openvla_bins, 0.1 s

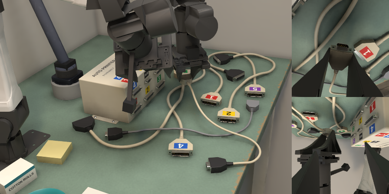R 14 -46 856, 29 20 94, -96 11 27, 75. L 105 -55 1009, 9 88 47, 98 -15 10, 31. Camera 1336, -6 -87 -50

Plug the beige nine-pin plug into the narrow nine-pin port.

128 128 128 128 128 128 255 125 129 126 127 115 121 73
